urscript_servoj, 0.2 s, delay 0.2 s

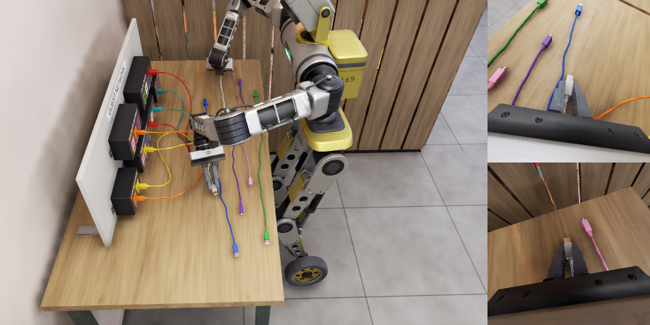R joints 91 65 -128 119 -125 101 -17, 300 -435 26, -13 -70 -70, -98 18 0, 14. L joints 91 24 -124 97 -98 101 -6, 390 247 28, -12 70 -71, 99 16 0, 14. Torso joints 440. Base. Camera 403 1137 1039, -9 -69 -72, -99 13 0
servoj([1.5833, 1.1409, -2.2385, 2.0769, -2.1761, 1.7569, -0.3021]) # right
rq_move(223) # right
servoj([1.5848, 0.4150, -2.1654, 1.6906, -1.7174, 1.7631, -0.1002]) # left
rq_move(223) # left
set_torso([0.440])
set_base([0.000, 0.000, 0.0000])

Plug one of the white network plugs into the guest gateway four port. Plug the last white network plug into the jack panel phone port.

servoj([1.6794, 1.1840, -2.1946, 2.1504, -2.1428, 1.8468, -0.3870]) # right
rq_move(255) # right
servoj([1.6803, 0.4376, -2.1230, 1.7933, -1.6699, 1.8335, -0.1097]) # left
rq_move(255) # left
set_base([0.000, 0.000, -0.0001])
